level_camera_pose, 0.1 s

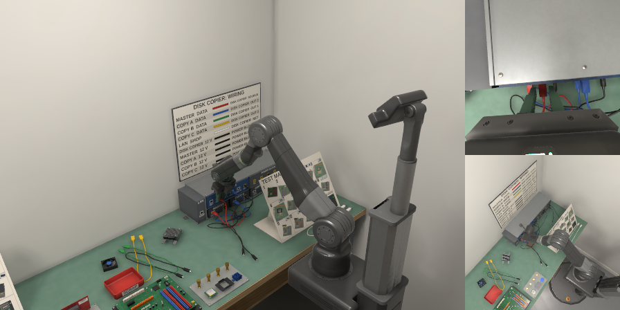R -100 1082 1718, -21 94 28, 76 -2 64, 25. Base. Camera 1189, -2 44 90, 100 4 0
R475771679479594528576498564025 B500500500

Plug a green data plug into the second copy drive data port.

R476769678479594528576498564030
